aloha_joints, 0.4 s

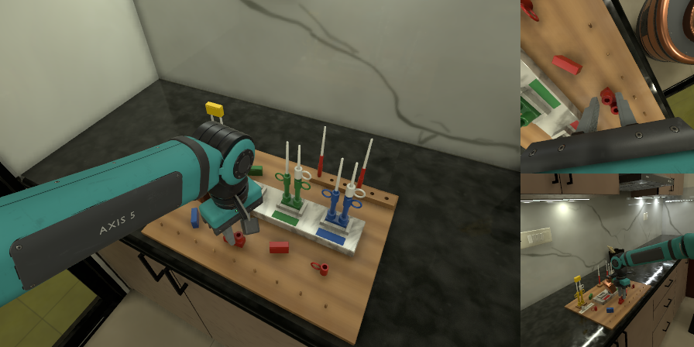R joints 23 1 109 0 70 -77, 600 -230 55, -1 0 -100, -80 60 0, 30. Camera 286 -381 587, 66 19 -72, 22 -97 -6
[0.403, 0.014, 1.903, -0.001, 1.228, -1.336, 0.27]

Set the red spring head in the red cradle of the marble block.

[0.404, 0.019, 1.918, -0.001, 1.206, -1.336, 0.27]
